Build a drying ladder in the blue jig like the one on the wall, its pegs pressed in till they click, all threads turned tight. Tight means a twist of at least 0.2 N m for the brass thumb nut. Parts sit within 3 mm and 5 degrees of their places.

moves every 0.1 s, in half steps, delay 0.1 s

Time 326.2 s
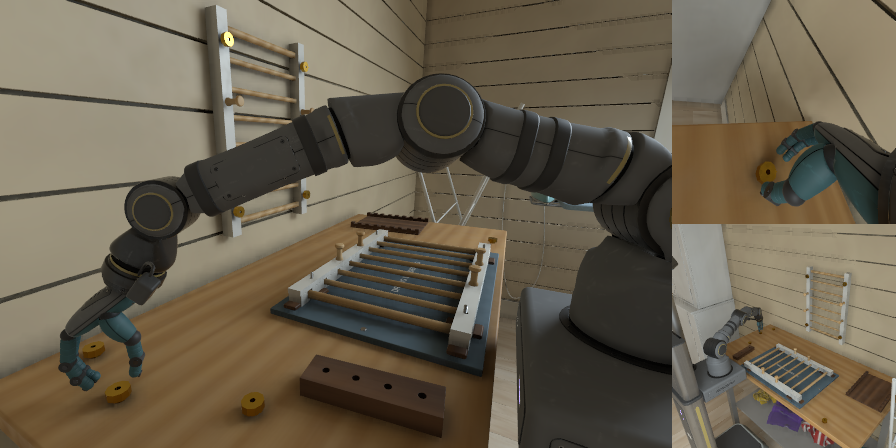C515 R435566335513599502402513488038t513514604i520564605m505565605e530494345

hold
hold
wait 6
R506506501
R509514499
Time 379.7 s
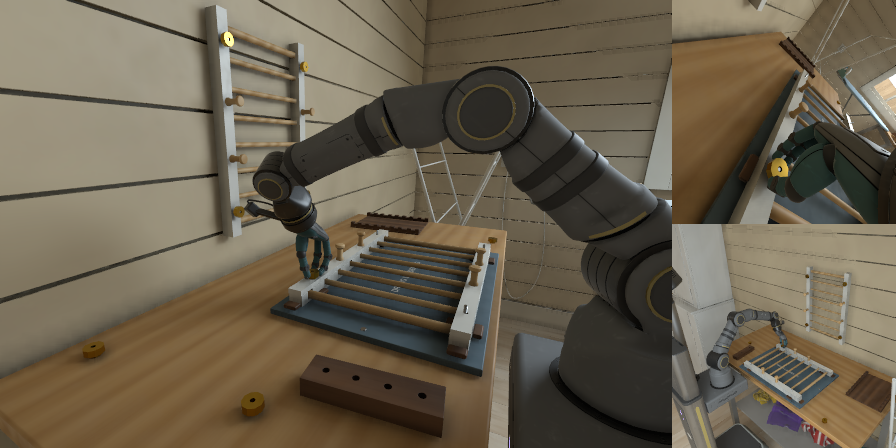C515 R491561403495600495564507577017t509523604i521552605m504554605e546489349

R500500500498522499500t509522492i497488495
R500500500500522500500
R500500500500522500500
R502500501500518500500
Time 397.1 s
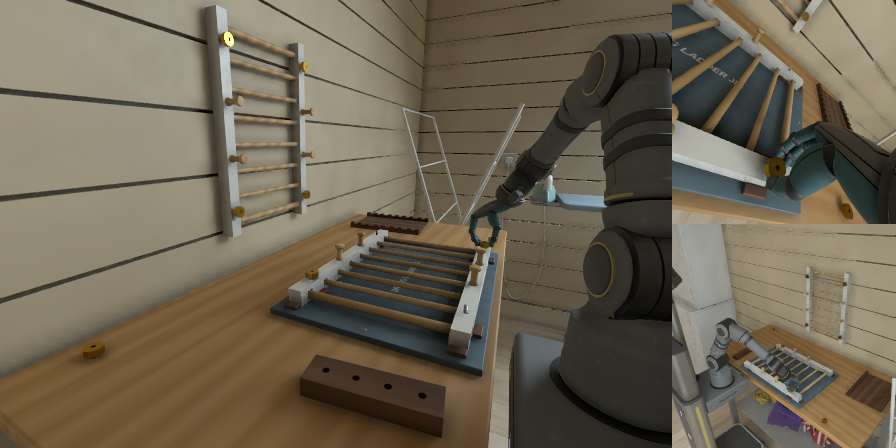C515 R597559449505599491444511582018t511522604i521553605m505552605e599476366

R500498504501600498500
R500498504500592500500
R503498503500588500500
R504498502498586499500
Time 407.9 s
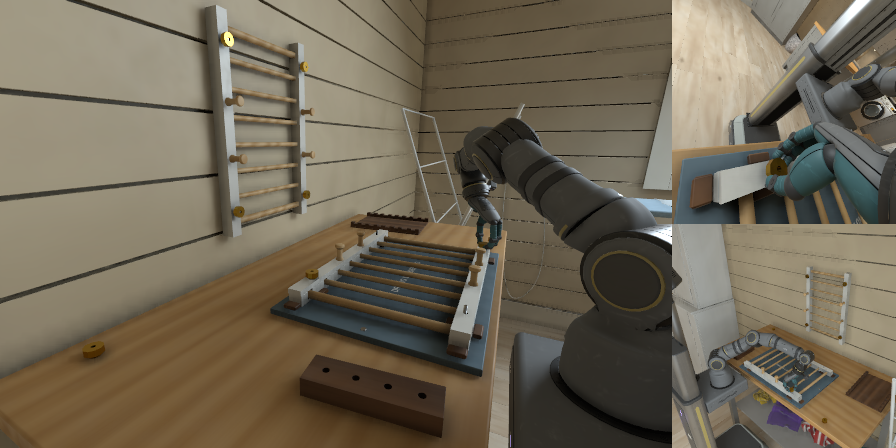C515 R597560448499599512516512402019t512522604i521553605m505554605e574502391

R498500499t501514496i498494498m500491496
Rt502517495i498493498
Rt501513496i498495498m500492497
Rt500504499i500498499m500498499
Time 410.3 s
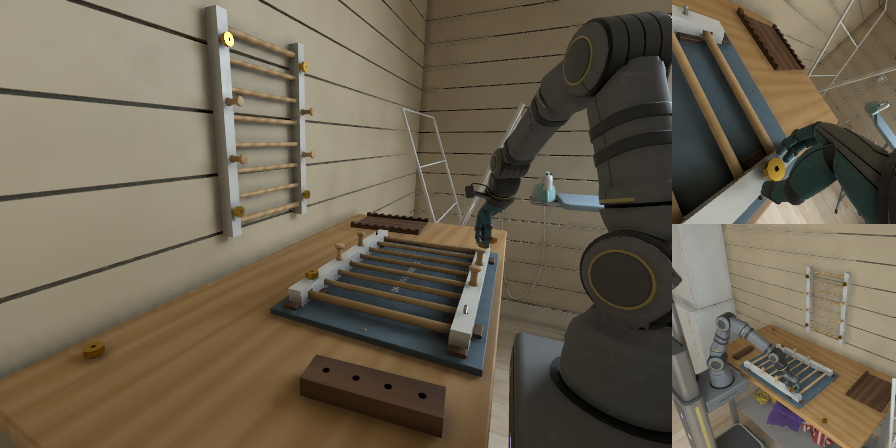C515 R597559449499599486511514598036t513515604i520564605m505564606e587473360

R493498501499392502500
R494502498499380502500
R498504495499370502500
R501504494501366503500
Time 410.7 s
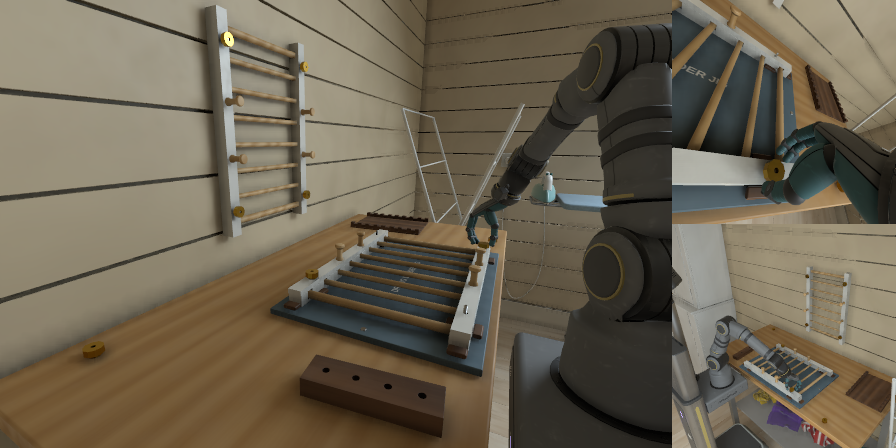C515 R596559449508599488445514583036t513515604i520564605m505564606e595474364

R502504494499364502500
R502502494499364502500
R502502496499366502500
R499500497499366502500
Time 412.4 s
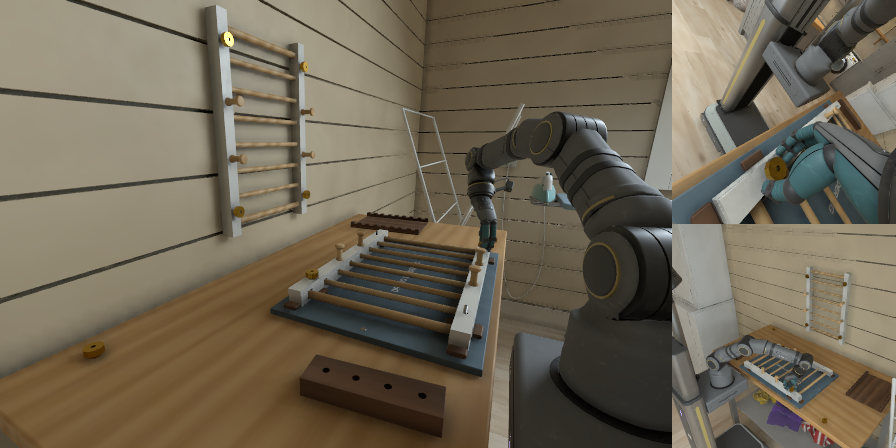C515 R597560448503599512478513403031t513517604i520561605m505561606e598498391

Rt500504500i500495500m500494499
R499500502500504500500t500504500m500495500
R497500501500512500500t500499500i500495500m500496500
R497498501500544500500i500495500m500501500
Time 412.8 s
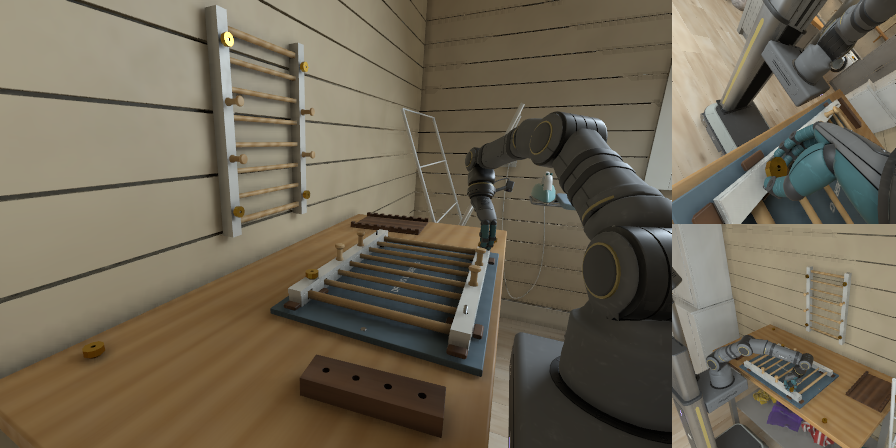C515 R597560448504599513477513404022t513521605i520556605m505555606e598498391

R497498501500578500500t500504499i500499500m500498499
R499498502502610501500t501512498i499497499m500495498
R497498503502626501500t502517496i498494498m500491497
R499498502502634501500t501516496i498493498m500490497
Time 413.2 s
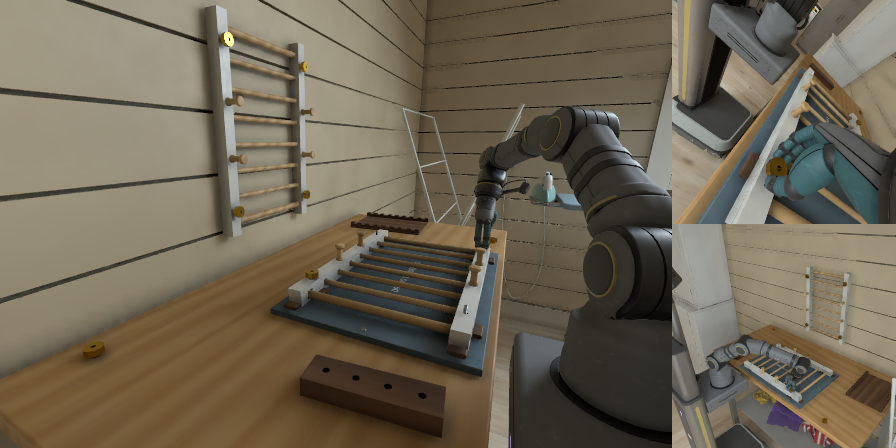C515 R597560448510599510432514428020t513523604i520555605m505556606e601496389

R499500502500634500500t501512497m500491497
R501500503500636500500t500511497i499494498m500492497
R501500503500636500500t501513496i499493498m500491497
R501498503500636500500t501516495m499490496
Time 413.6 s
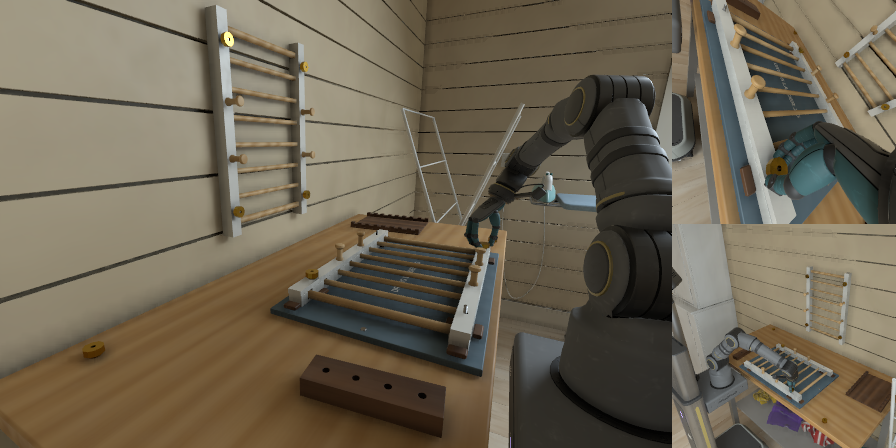C515 R597560448514599499401514505019t513523604i520554605m505555606e603485379

R501498503500634500500t501518495i499492498
R498498504501634498500
R498496506501630498500
R498496506501622498500t501517494i499492497
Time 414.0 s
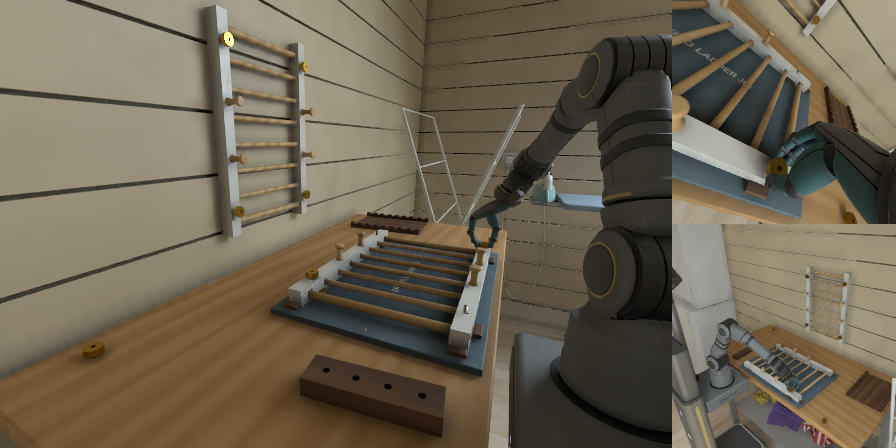C515 R597560448509599489440514579019t513523604i520554605m505555605e598476367

R499496506503610499500
R502496505503602499500
R503494503502598501500
R505494504500596500500
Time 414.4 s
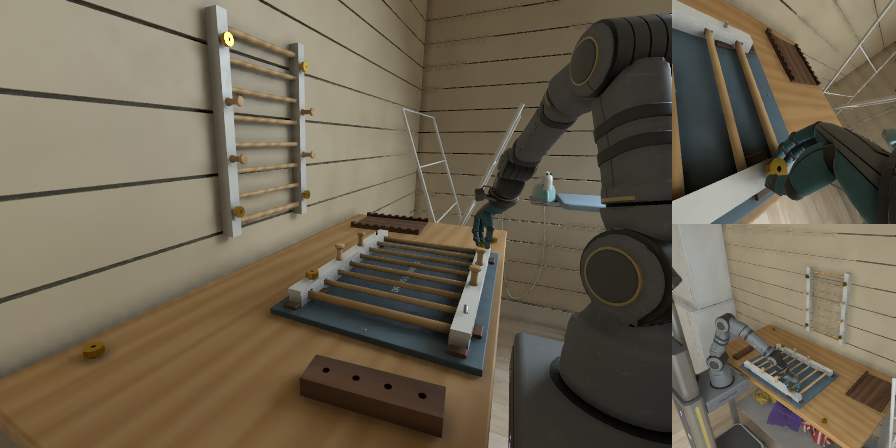C515 R597560449500599487505513599018t512523604i521553605m505555605e590473361

R506494502500598500500
R504496500501604498500i498494498m500490496
R501496498501614498500
R497500497501624498500e437534536
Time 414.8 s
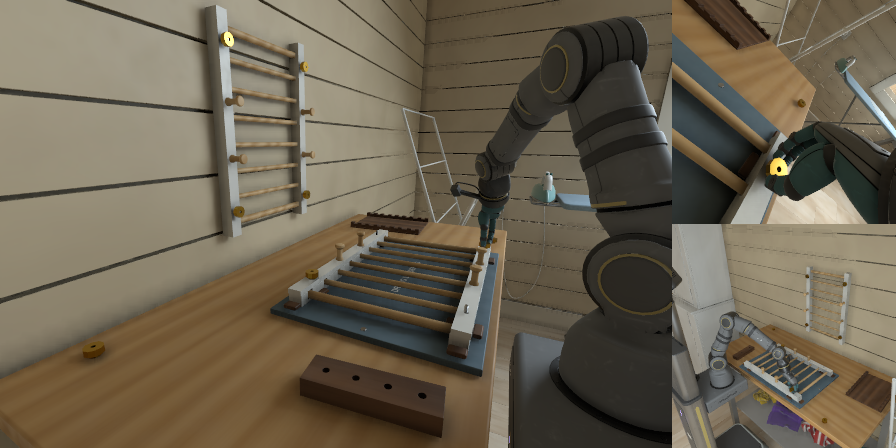C515 R597559449491599490569513571018t512523604i520553605m505555605e578475362

R494504493501632498500t501512497i499497499m500493497
R494506493501636498500t501514496i499495499m500492497
R494504493500636500500t501515495i499494498m500490496
R494502493500636500500t500516495i499491498m500489496
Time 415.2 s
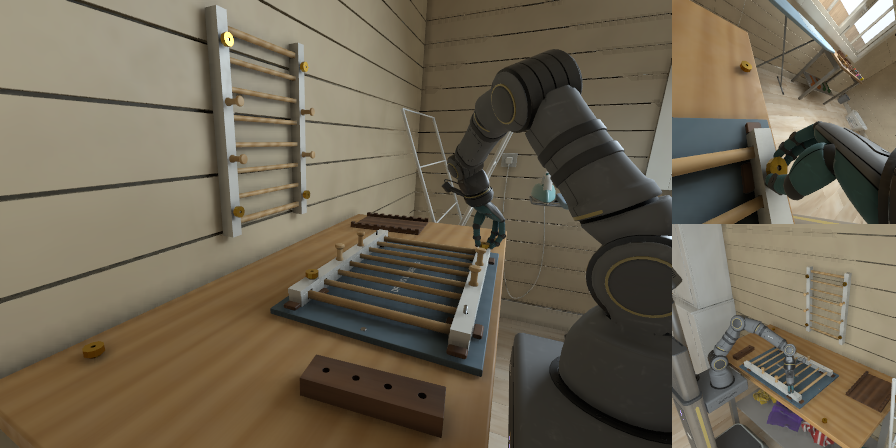C515 R597560448488599500599512505019t513524604i520555605m505556606e570481369

R496502494500636500500
R498502495499636502500
R497500497501634503500
R497500497501626503500
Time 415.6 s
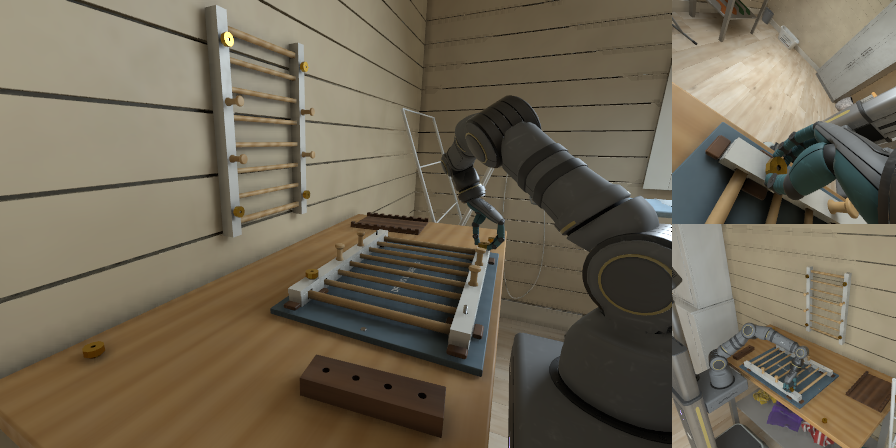C515 R597560448492599510568512428018t514523604i520554605m505555605e567494383

R498500499499610502500
R498500499499572502500t499515495i499494498m500491496
Rt498514496i499495499m500492497
Rt499512497i499497499
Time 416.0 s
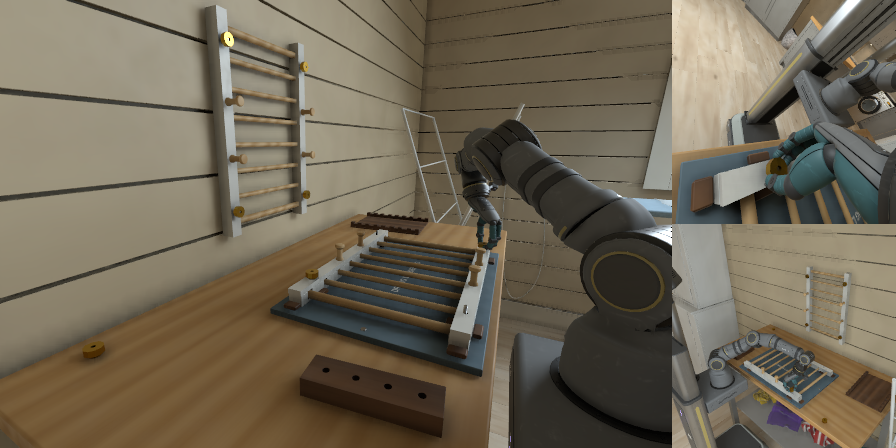C515 R597560448499599513514513402019t513523604i521553605m505555605e574502391

Rt499513496i499496499
Rt500515495i499495498m500491496
Rt500512497i499496499m500493498
Rt500504499i500499500m500498499
Rt500499500i500501500m500501500
R497500501500498500500t500499500i500501500m500501500
R497500501500490500500t500498500i500502500m500502500
R500498500500460500500t500498500i500503500m500502500
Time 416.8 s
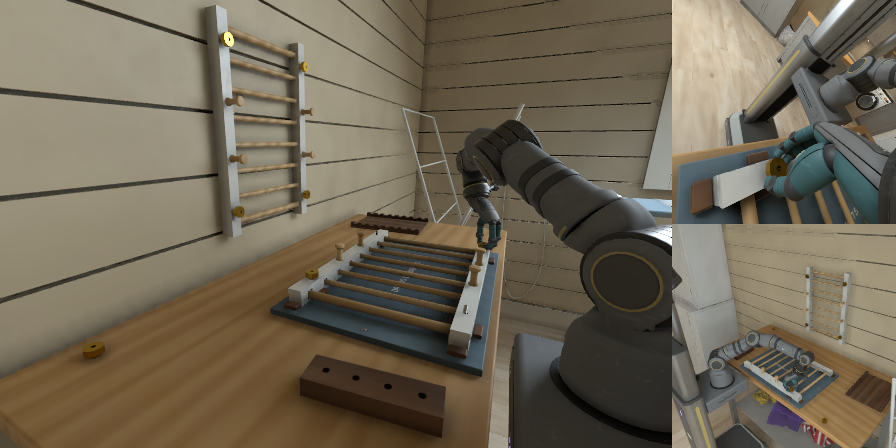C515 R597560448499599513515513402023t513521604i521556605m506557606e574503391

R501496498500424500500t500494500i500507500m500506500
R498496499500392500500i499508500m500506500
R498496499500376500500i499506500
R497498501500368500500
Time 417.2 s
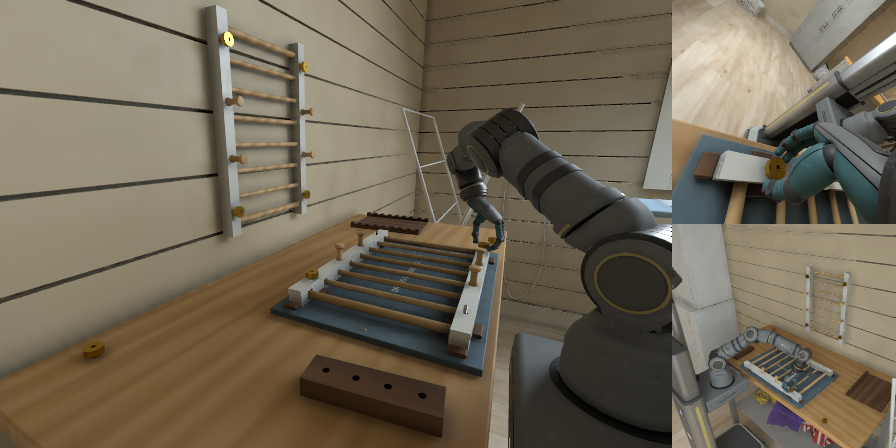C515 R597560448492599511559513420034t512516604i520563605m506563606e570499387

R497500501500366500500
R497500501500366500500
R497500501501366498500
R499498502501366498500
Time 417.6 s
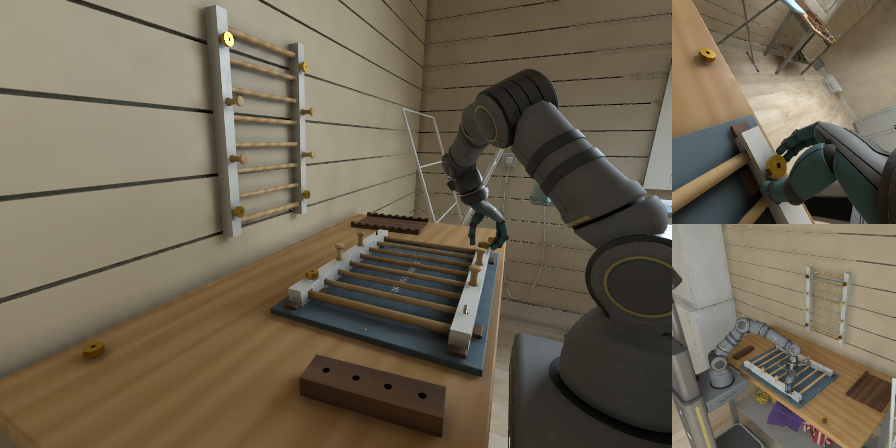C515 R596560448487599501599513492036t512515604i520564605m506564606e566487374

R500496504500366500500
R502494505500370500500
R506492507500374500500
R503494508500384500500
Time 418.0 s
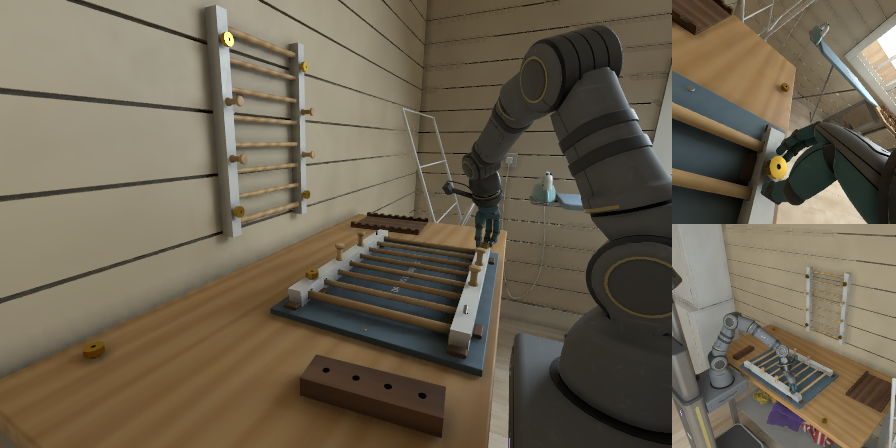C515 R596559448491599490571513569036t512515604i520564605m506564606e576476363

R501494507500392500500
R498498506500400500500
R496498505502404501500
R494498504501400503500i500499500
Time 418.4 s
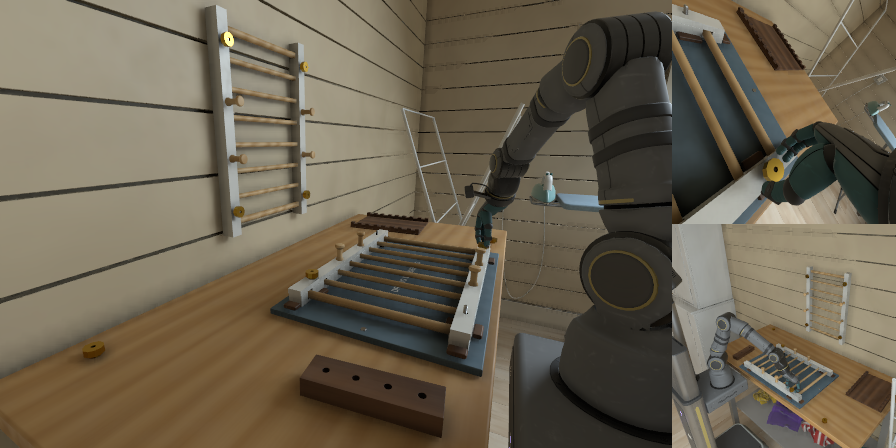C515 R597559449500599486511514598036t512515604i520564605m506564606e587473360

R493498501499392502500
R494502498499380502500
R498504495499372502500
R501504494499366502500
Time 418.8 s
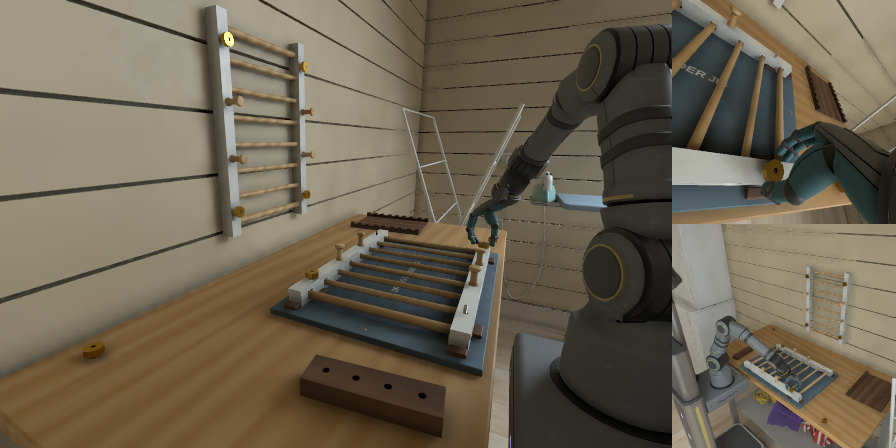C515 R596559449508599489445514582036t512515604i520563605m506564606e595474364

R501504494499364502500
R500502496499364502500
R502502496500366500500
R501500498500366500500
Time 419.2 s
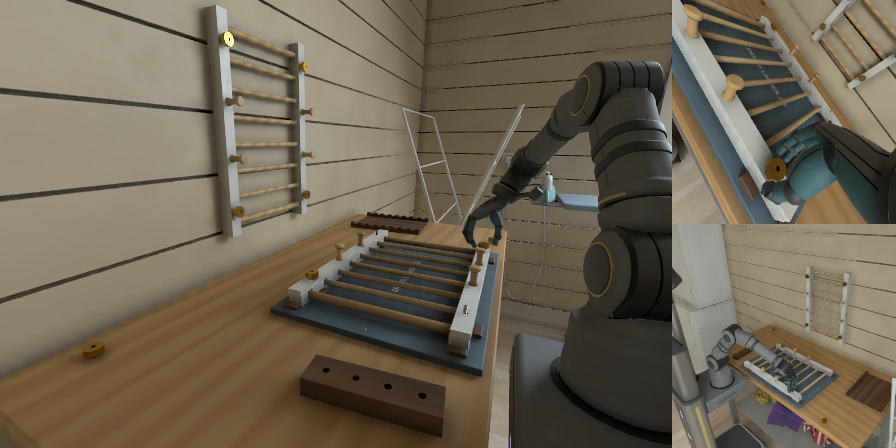C515 R597559448513599499402513512036t512515604i520563605m506564606e601482375

R499500497498366499500
R496502498498366499500
R496502498498368499500
R498502499500378500500
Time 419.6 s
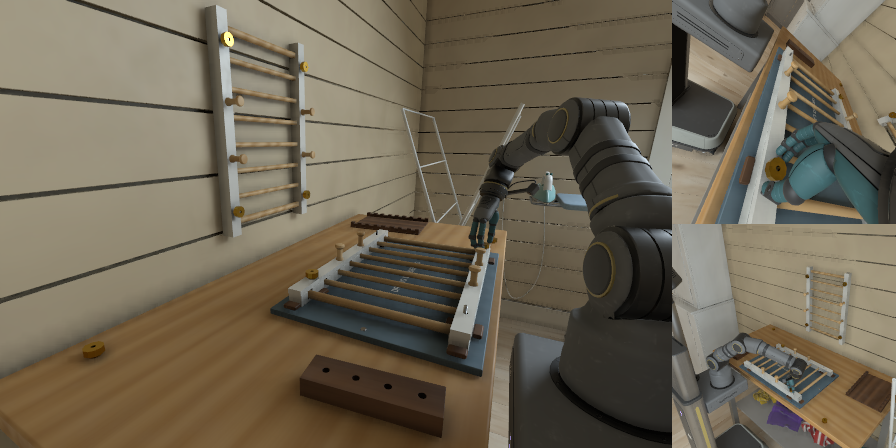C515 R597559448510599509427514433036t512515604i520563605m506564606e602493386

R500502500500394500500
R500502500498432499500
R498500499498468499500
hold
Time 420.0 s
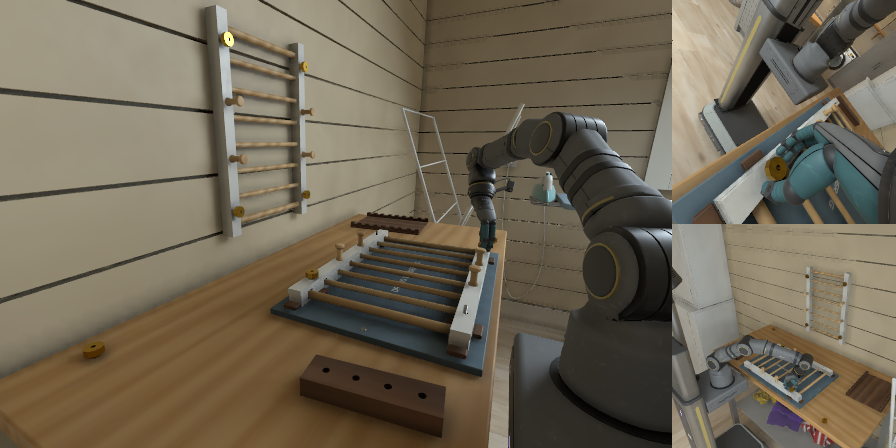C515 R597560448504599513477513404036t512515604i520563605m506564606e598498391

R498500499
hold
Rt500503500i500497500m500496500
R498500499t500505500i500495500m500494500
Ri500495500
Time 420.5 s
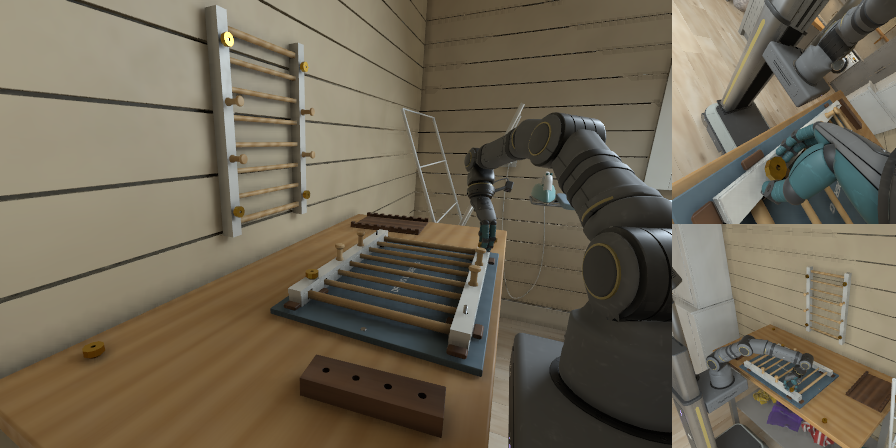C515 R597560448503599513478513403033t513516604i520562605m506562606e598498391

R498500499501502503500t500504500i500495500m500494500
Rt500504500i500495500m500494500
R498500499500504500500t500504500i500495500m500494500
R498500499500512500500t500502500i500495500m500494499
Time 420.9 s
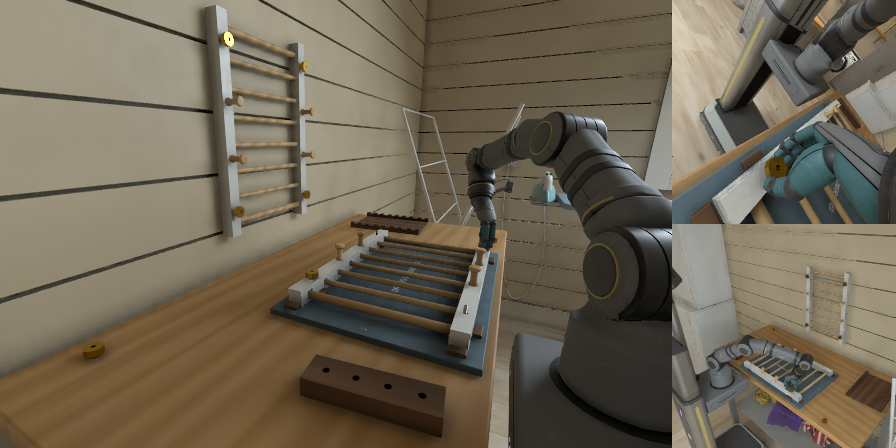C515 R596560448502599513477513403022t513520605i520556605m506555606e598498391

R497500501500542500500t500504499i500498499m500497498
R499498502500578500500t501512497i499496498m500495497
R499498502500610500500t502519494i499493497m499493496
R499498502500626500500t503519494i499492497m499491496
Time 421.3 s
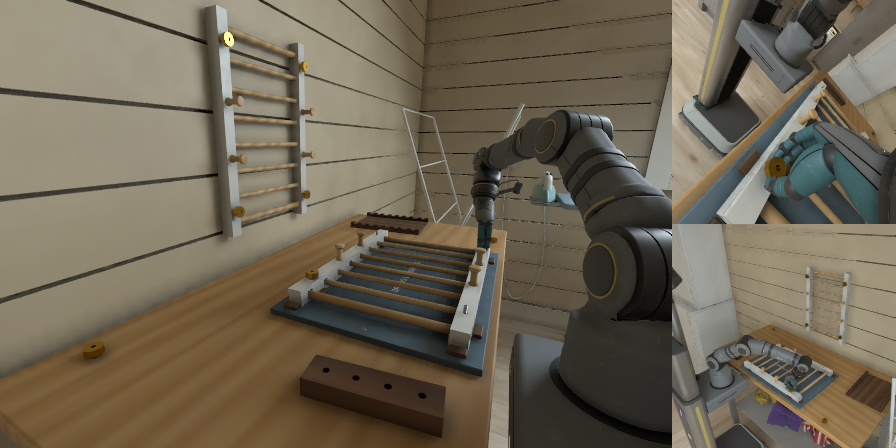C515 R596560448507599511448513416020t512522604i520554605m506553605e600497390

R500498500500634500500i499491498
R500498500500636500500m500491497
R500498500500636500500
R500498500500636500500
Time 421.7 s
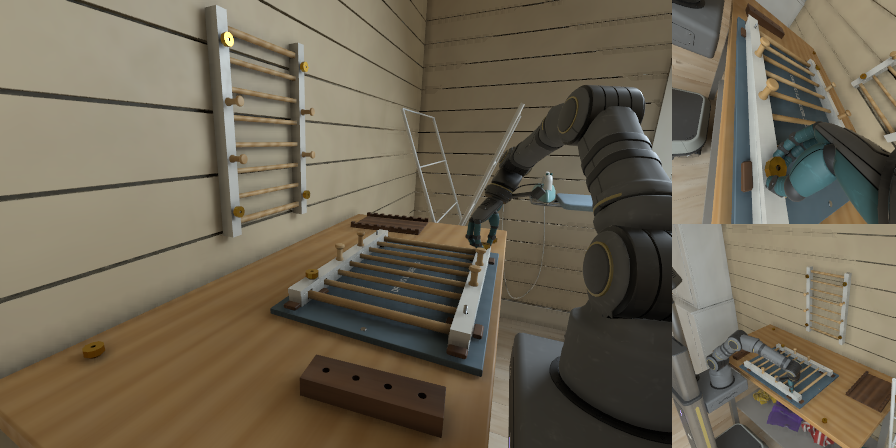C515 R597560448513599501401513494018t511522604i520554605m506553605e603486380

R500498500500636500500
R500498500500636500500
R497498501500634500500t505518494i498491497
R497496503500632500500
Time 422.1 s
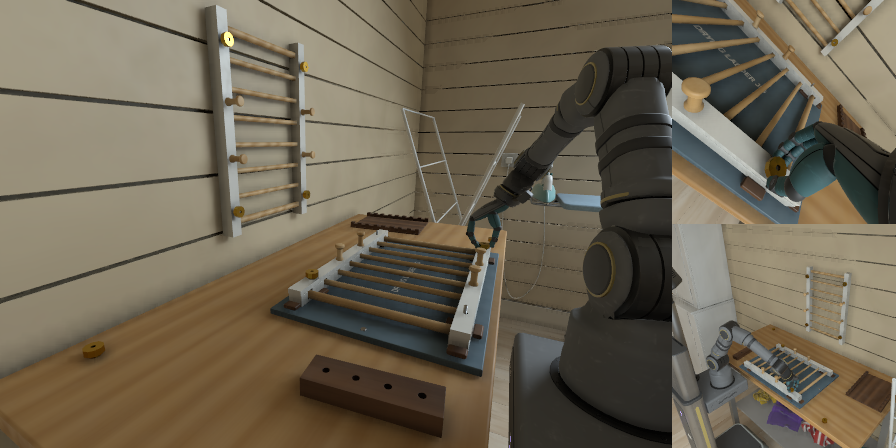C515 R597560449510599491424513564018t511523604i521554605m506553605e600478370

R497496503501622498500
R497496503501612498500
R499496502501602498500
R499496502500596500500
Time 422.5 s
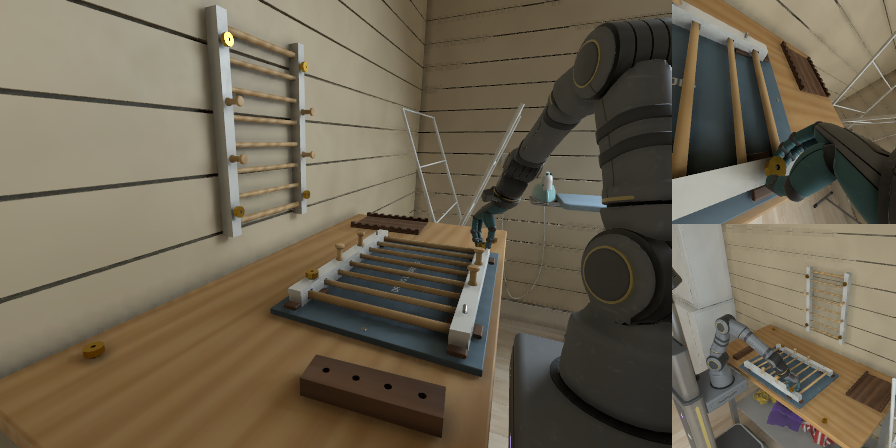C515 R597560449501599487490513599018t512523604i520554605m506553605e592473362

R502494501501594498500
R502494501501596498500
R501494498499604497500
R499496497499612497500
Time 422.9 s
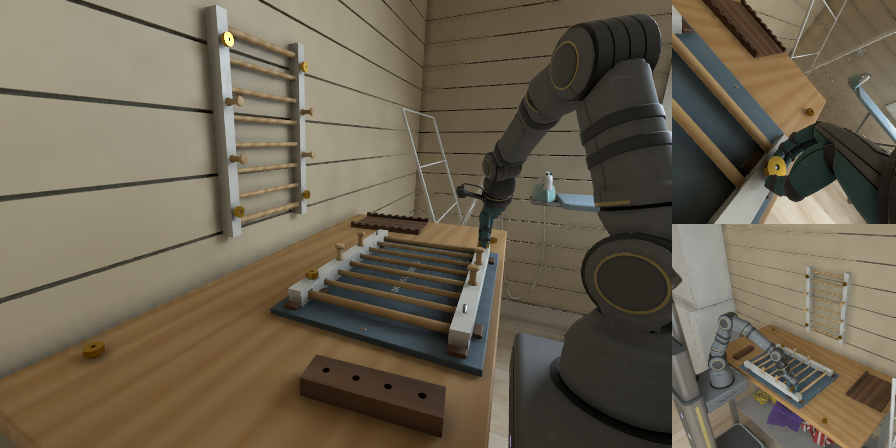C515 R597560448491599489555514582018t513522604i520554605m506553605e581474361

R495500496499624497500
R493504495499630497500e433546550
R492504494499634497500e444556561
R491504496499636497500
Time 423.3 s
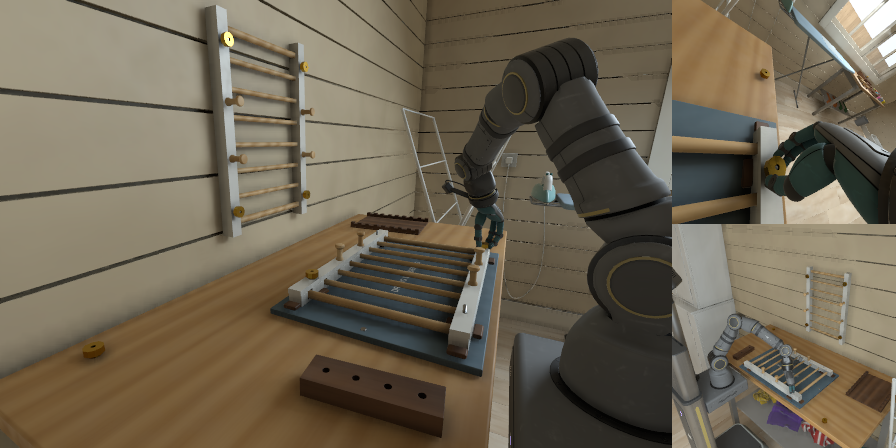C515 R597560448486599497595514527018t513523604i520555605m506553605e571479366

R493502497498636499500
R494502498497636501500
R496500498497636501500
R496500498497634501500
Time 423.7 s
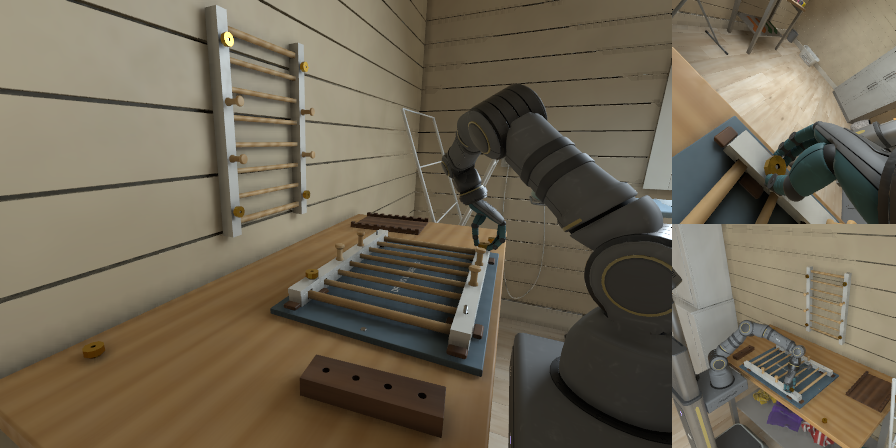C515 R596560448489599508582514444018t513523604i520555605m506553605e566491379

R497500501497624501500
R499498502497608501500
R499498502498572499500
R500500500500534500500
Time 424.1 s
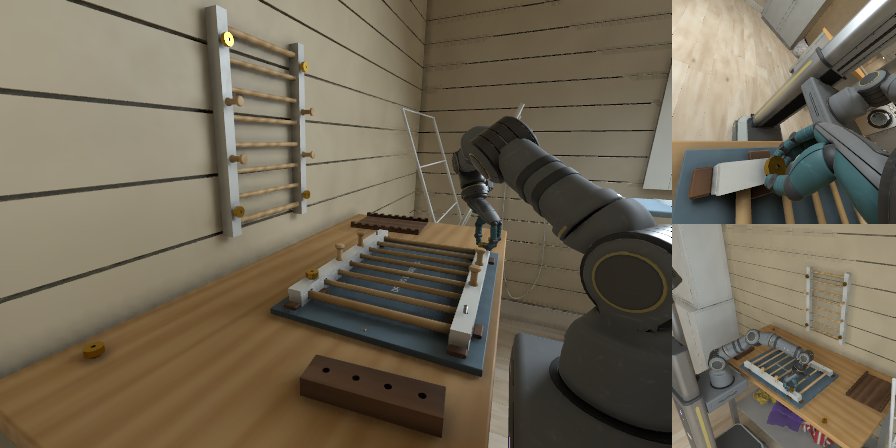C515 R596560448497599513521513403018t513523604i520555605m506553605e572501390

hold
hold
hold
Rt501509498i499495499m500496499
Rt500501500i500500501m500499500
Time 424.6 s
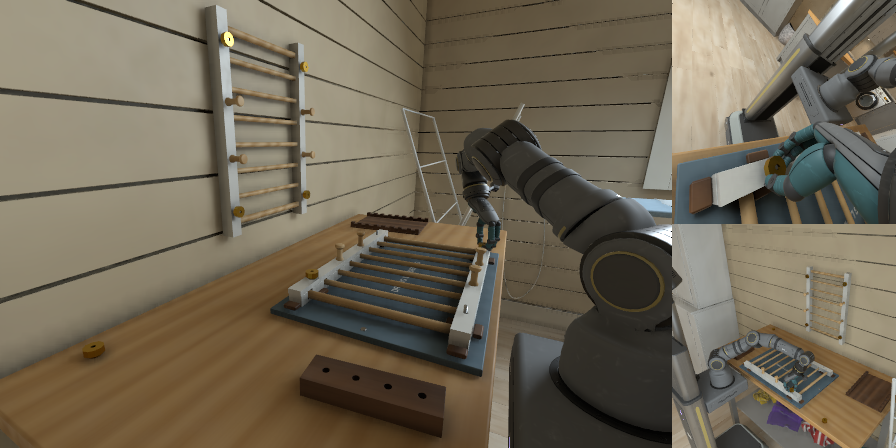C515 R596561448498599513513513402018t513523604i520554605m506552605e574503391

R500498500500498500500t500499500i500501500m500501500
R500498500500490500500t500499500i500502500m500502500
R500498500500460500500t500499499i500502499m500503499
R501496498500424500500t500498500i500503500m500503500
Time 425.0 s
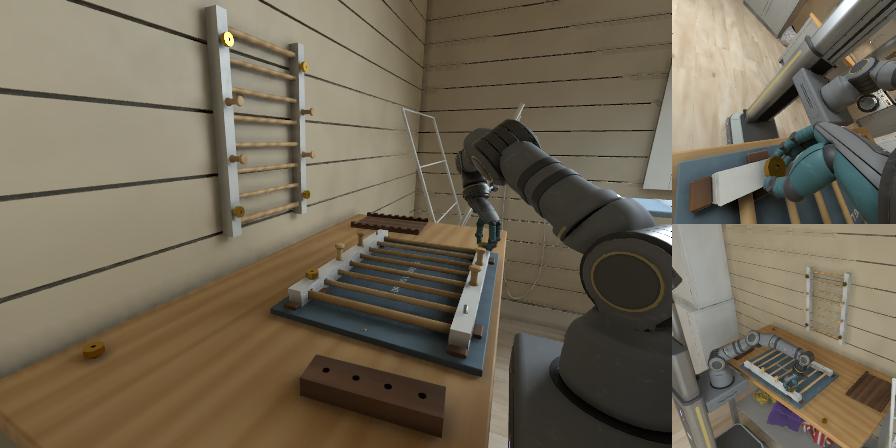C515 R597560448498599513517513402023t513520604i520556606m506554606e574502391

R501494498500394500500t500493500i500507500m500510500
R499496497500378500500t500495500m500508500
R498498499500370500500t500497500
R497500501501366498500
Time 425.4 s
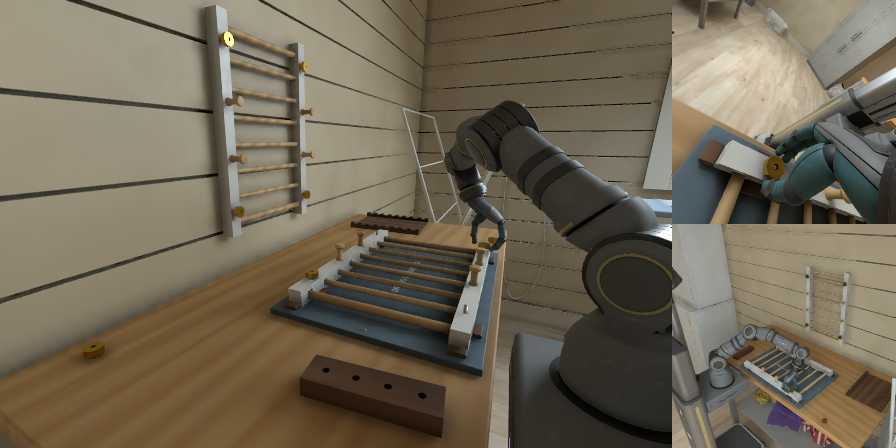C515 R597560448490599509574513434035t513515604i520563605m506563605e568496385

R499500502501366498500
R497500503500366500500
R498498504500368500500
R500496504502368501500
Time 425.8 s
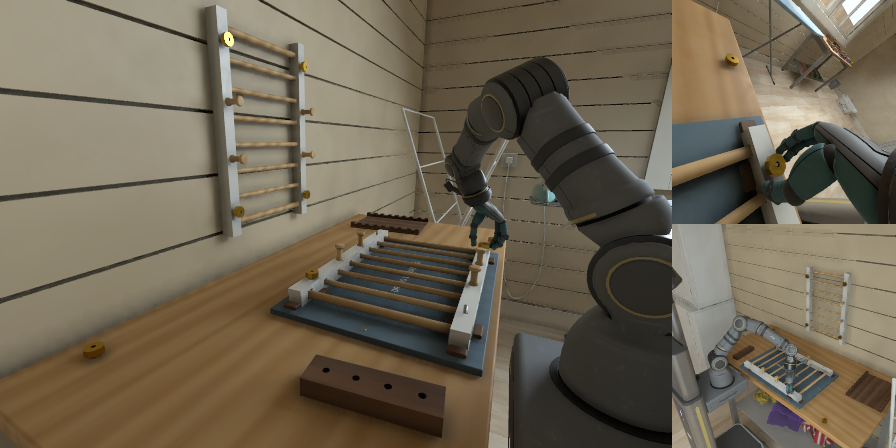C515 R596560448487599498598513513036t513515604i520564605m506564605e567484371

R504494506502370501500
R506492507502374501500
R503494508500384500500
R501496507502394501500
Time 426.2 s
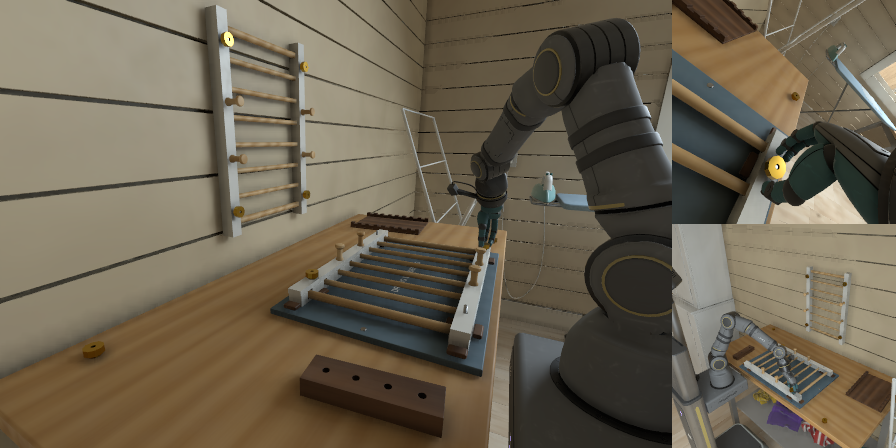C515 R597559448492599489557514581036t513515604i520564605m506564605e579474361

R498498506500402500500
R496498505502404501500
R494498504500400500500
R492498503502394501500
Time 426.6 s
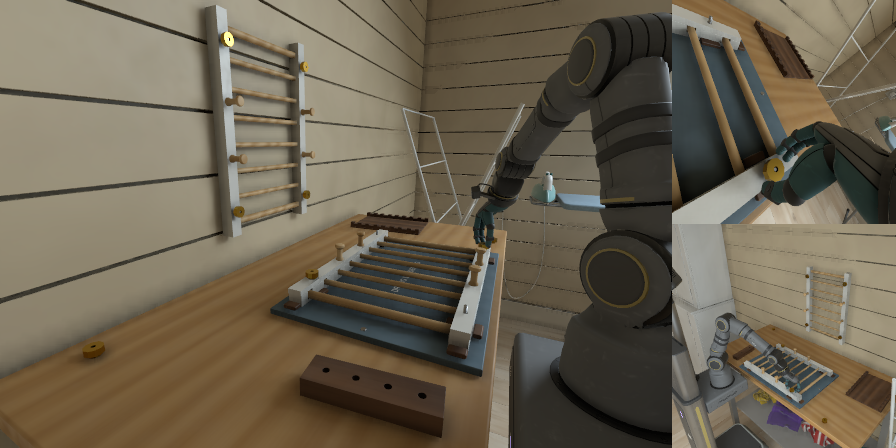C515 R597559449500599487498513599036t513515604i520564605m506564605e589473360

R494500499500382500500
R498502495501374503500
R501504494499368502500
R501504494499366502500
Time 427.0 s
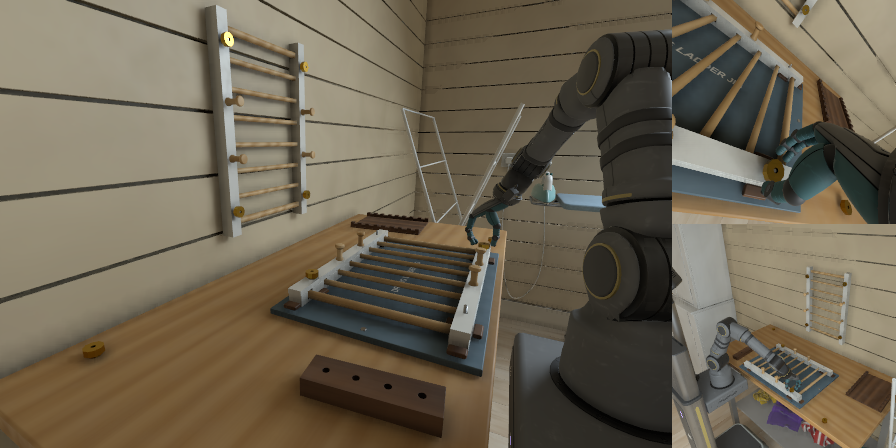C515 R597559449509599490431513572036t513515604i520564605m506564605e596475366

R500504496500364500500
R500502496502366501500
R502502496500366500500
R499500497500368500500
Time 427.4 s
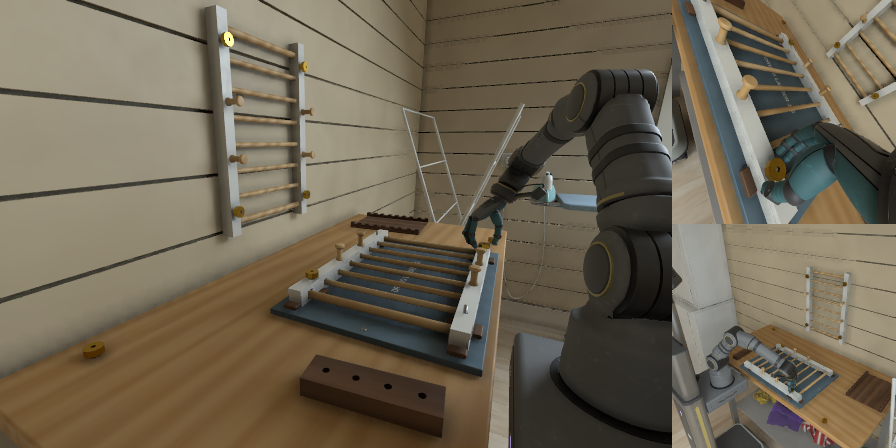C515 R597559448513599503402513484036t513515604i520564605m506564605e603486380

R496502498498368499500
R496502498500370500500
R498504499500378500500
R501504498500394500500
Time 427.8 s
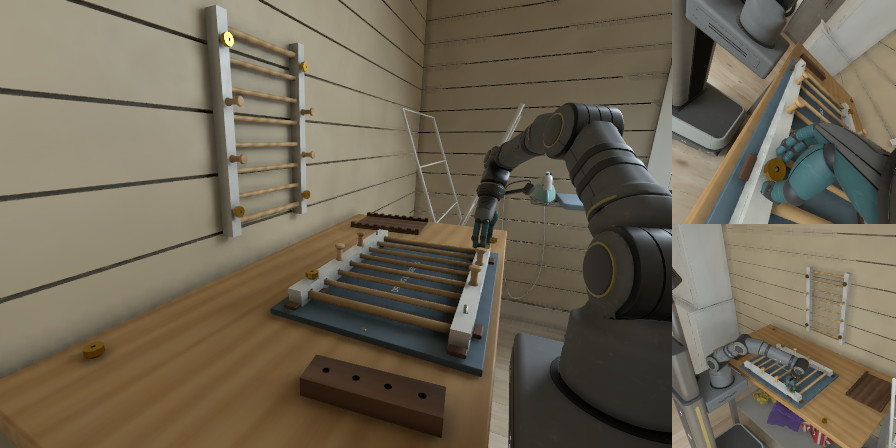C515 R597560448508599511438513422036t513515604i520564605m506564605e602494388

R498502499498430499500
hold
hold
hold
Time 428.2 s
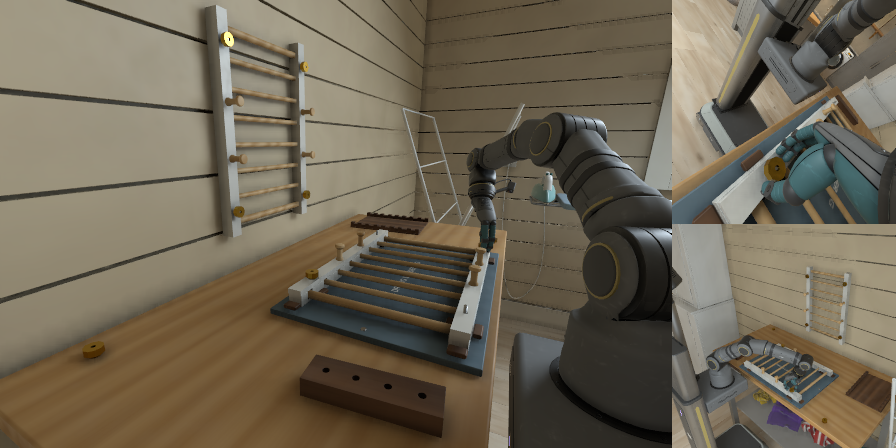C515 R597560448503599512474513404036t513515604i520564605m506564605e598498391

R500500500t500503500i500497500m500497500
Rt500505500i500494500m500495500
R501500498503502499500
Rt500504500i500494500m500495500
R500500500500504500500t500503500i500494500m500495500
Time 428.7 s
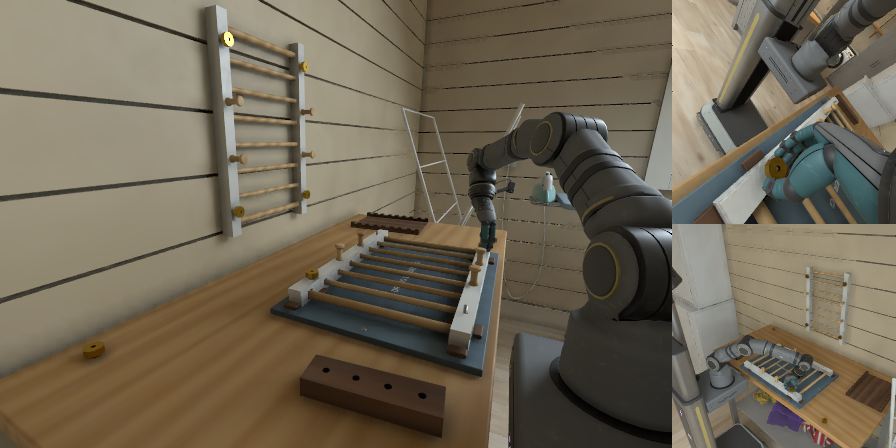C515 R597560448504599513473513405027t513519604i520558606m506559605e599498391

R499498502500512500500t500500501i500494500m500495500
R497498501500542500500t500498500i500494500m500495500
R497498501500576500500t500501500i499498499m500499500
R497498501499606502500t501511498i499494498m499495498
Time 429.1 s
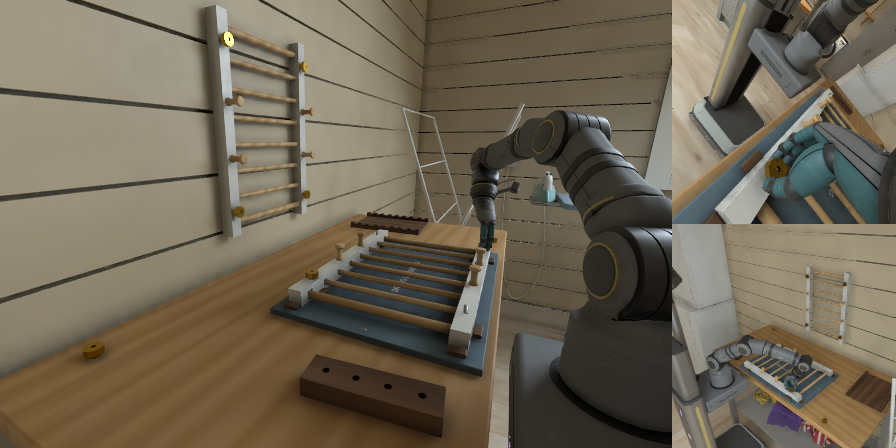C515 R597560448506599512458514410023t513519605i521554606m506555606e599497391

R498498504499624502500t502520494i498490496m499491496
R499498502499632502500t502525491i498487495m499488494
R501498503498634504500
R502498501500632504500t502523492i497486495m500486494
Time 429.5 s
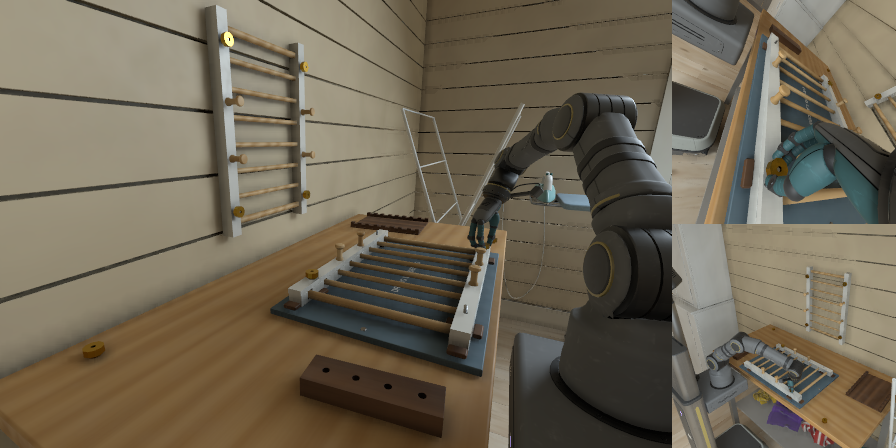C515 R597560448512599504407513465018t512523604i521552605m505555605e603491385

R502498501501632503500
R502498501502632501500
R502498501502632501500
R501498503502632501500
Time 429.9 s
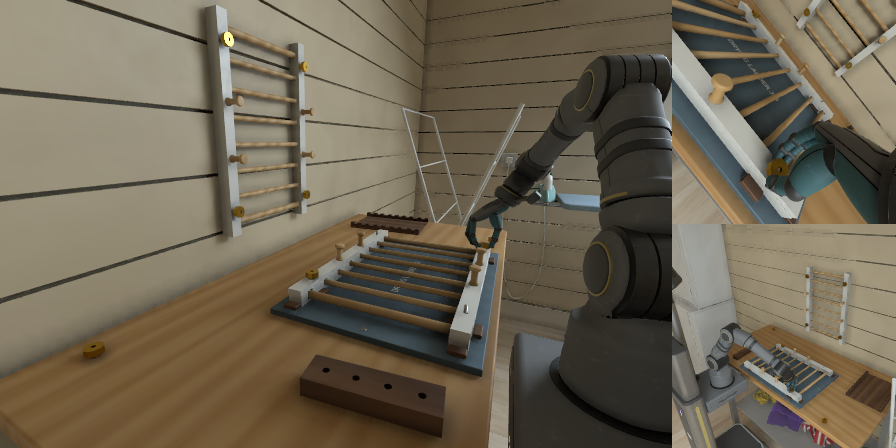C515 R597560448509599495412511546018t512523604i520552605m506555605e602480373

R500496504502628501500
R498496504502616501500
R498496504502602501500
R498496504502590501500t503517495i499490497m498490496
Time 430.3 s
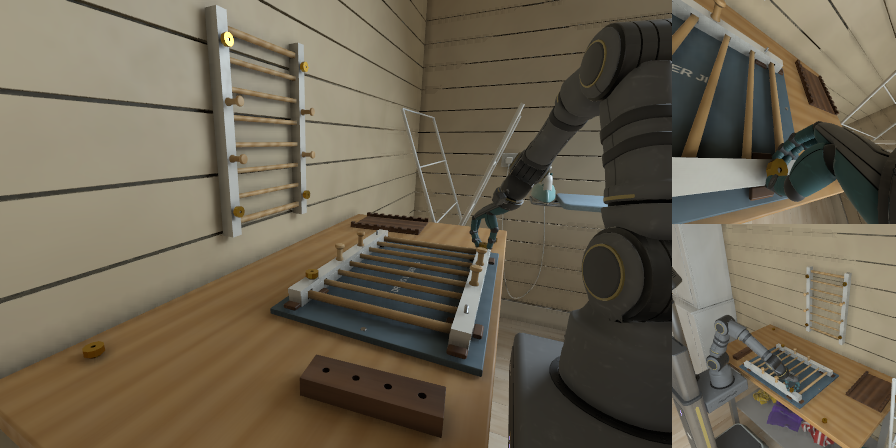C515 R597560448503600491471509595018t512522604i520552605m506555605e595473362

R501496503502584501500t503519494i498489497m498489496
R502496501501582498500t504521493i498488496m499487495
R504496500501582498500t504520494i497489496m500489496
R504494500501582498500t505521493i497487495m500488495
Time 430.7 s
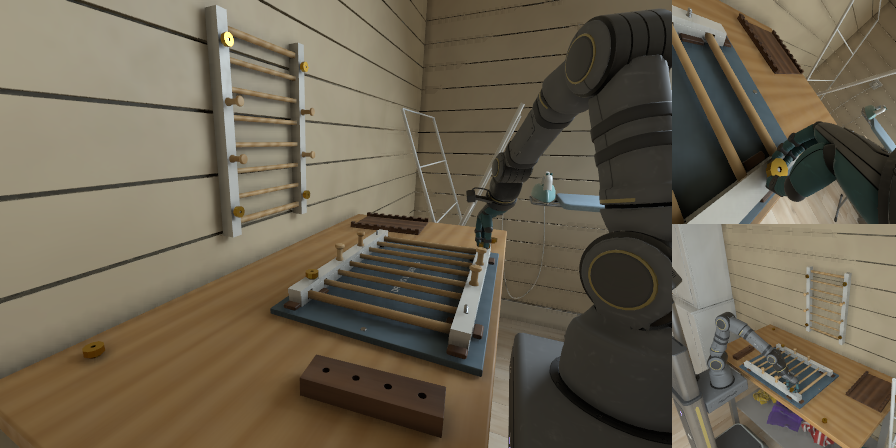C515 R597560449498600491523509597018t511523604i521552606m505555605e587472359

R503494499503586499500t506524491m499486494
R501498498503598499500i497486495
R498500495501610498500
R498502495501614498500m500488495
